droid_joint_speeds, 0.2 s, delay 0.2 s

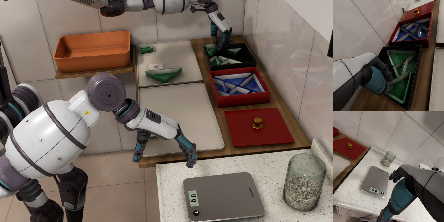R joints 33 35 -35 121 29 -85 31, 597 -122 204, 0 0 -100, 97 26 0, 119, tips 21 -14 152, 30 130 154, 6 130 154. L joints 15 56 13 57 75 -68 -56, 510 838 75, -9 5 -99, -95 28 10, 0, tips 21 -48 153, 34 -65 155, 8 -66 154. Torso joints 569. Base. Camera 899 -774 864, -32 75 -58, 93 36 -6

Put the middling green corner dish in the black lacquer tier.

[0.00, 0.00, 0.00, 0.00, 0.00, 0.00, 0.00, 0.00, 0.000, 0.000, 0.000, 0.000, 0.000, 0.000, 0.000, 0.000, 0.000, 0.05, -0.05, -0.03, -0.11, -0.01, 0.05, -0.10, 1.00, 0.000, 0.000, 0.000, 0.000, 0.000, 0.000, 0.000, 0.000, 0.000, 0.000, 0.000, 0.000, 0.00]
